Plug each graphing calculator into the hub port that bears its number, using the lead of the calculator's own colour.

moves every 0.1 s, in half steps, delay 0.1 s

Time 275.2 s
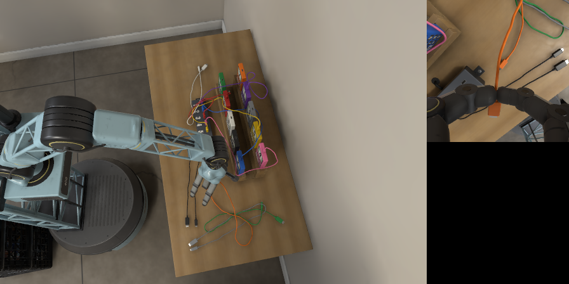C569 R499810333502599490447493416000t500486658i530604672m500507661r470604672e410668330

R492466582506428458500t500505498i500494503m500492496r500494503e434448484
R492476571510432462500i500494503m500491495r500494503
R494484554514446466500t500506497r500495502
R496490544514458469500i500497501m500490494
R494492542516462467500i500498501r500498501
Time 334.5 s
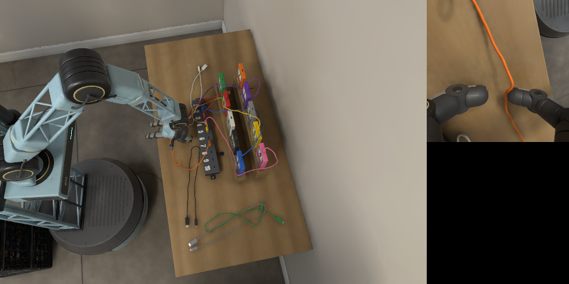C569 R452846389483598504404483523024t500475657i530623659m500523660r470623658e413676366

R501466499
R500462500
R500460500
R500466500
R500474500
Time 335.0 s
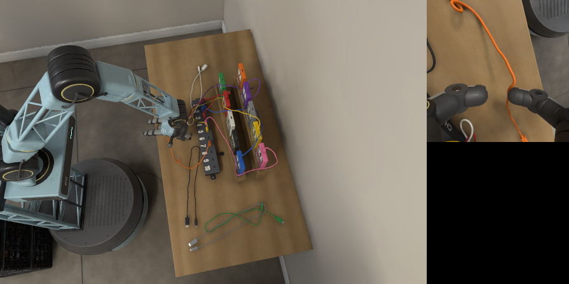C569 R452837388483599504404483523025t500475657i530624657m500523660r470625657e408670364

hold
hold
R500500500
hold
hold
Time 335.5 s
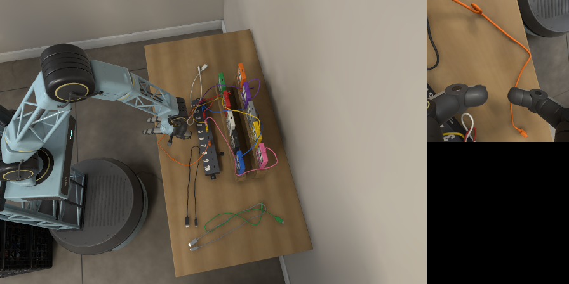C569 R452833388483598504404483523025t500475657i530624657m500523660r470625657e406668363

hold
hold
R497492506500510500500
R497486511500520500500
R497478514500532500500
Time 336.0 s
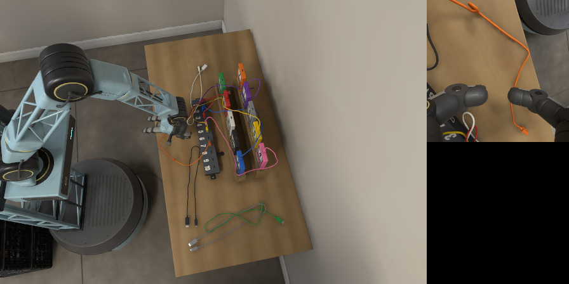C569 R452832390484598505406483530025t500475657i530624657m500523660r470625657e405667364

R496476516499542501500e475482514
R494472517499554501500e469478517
R493470521500564500500e463476514
R493468524500576500500e460474514
R493470524499586499500e456474518
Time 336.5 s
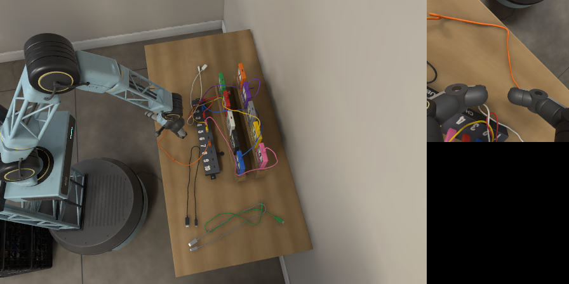C569 R451825394487598512430483569025t500475657i530624657m500523660r470625657e398663367

R493474527499590499500e452474523
R490476527500590500500e451478527
R490482527500588500500e452482534
R492488528500586500500e453488541
R493494530499582499500
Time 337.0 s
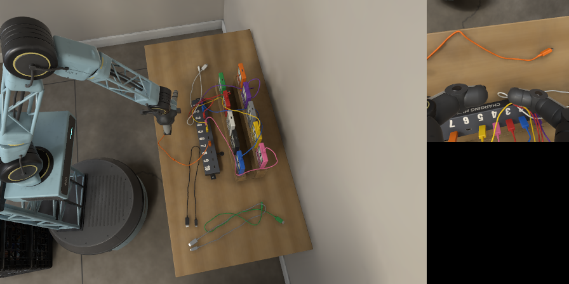C569 R449819402501599517506483598025t500475657i530624657m500523660r470625657e385656374

R492498528499578499500
R490500527500574500500
R493500524500568500500
R493500524499564499500
R494500525499564499500
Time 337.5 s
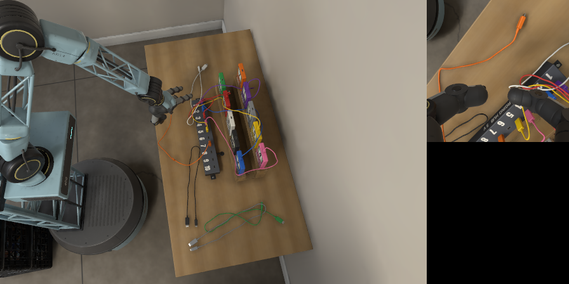C569 R447818410511599513568483571025t500475657i530624657m500523660r470625657e374656387

R494500525499564499500e449518571
R494500523499562499500e445524575
R493500524499562499500e443528576
R494500525499566499500e442534578
R496500524499568499500e441542579
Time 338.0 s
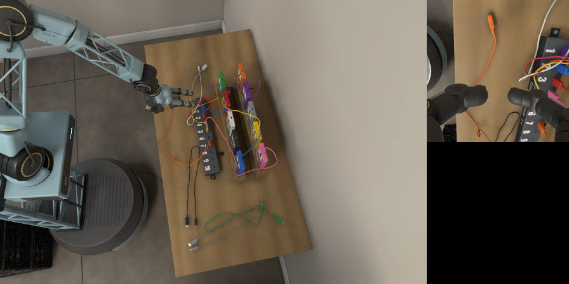C569 R446818416516599504597483519025t500475657i530624657m500523660r470625657e361661405

R496502524499570499500e438552582
R496502527500574497500e438560582
R494502525499576499500
R496500524499576499500
R497500523499576499500
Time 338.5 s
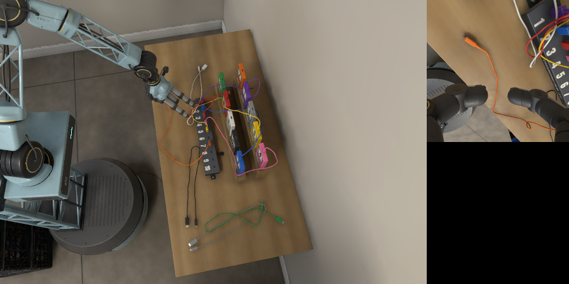C569 R444818423515599492587483453025t500475657i530624657m500523660r470625657e345676427

R499502521500578500500e469570559
R499504521500578500500e479572555
R499510518500582500500e492570548
R497518517501586501500e506568540
R499528516503588503500e521564533
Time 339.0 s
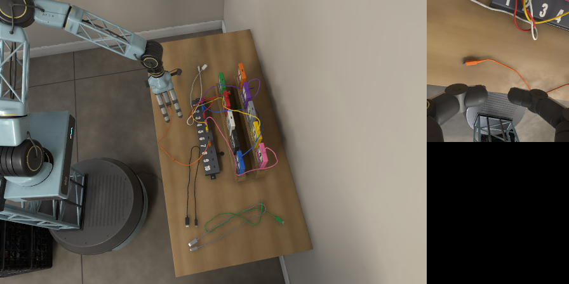C569 R443819429505599484530483406025t500475657i530624657m500523660r470625657e338694443

R501534513504590504500e534558525
R501536507507592507500e541548518
R500540500508592506500e547538510
R500540497510584504500e541526504
R501540496511572503500e535520501
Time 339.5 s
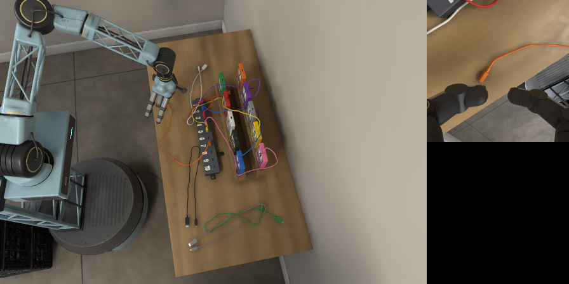C569 R443829432489599492449487415024t500475658i530624657m500523660r470625657e346710449

R501536496511560500500e528514500
R499534496510550499500e520510500
R499528496508538500500e514506500
R500522497507526499500
R501512499504514499500
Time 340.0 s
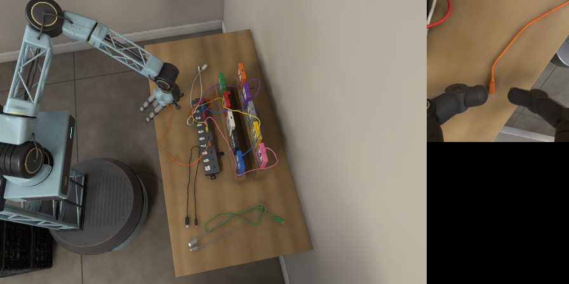C569 R443838431488599507415493448024t500475658i530624657m500523660r470625657e353714450

hold
hold
hold
R500502506499498499500t500499500m500501500
R500506514496498499500t500495500m500505500
R500508517496498499500t500492500m500508500
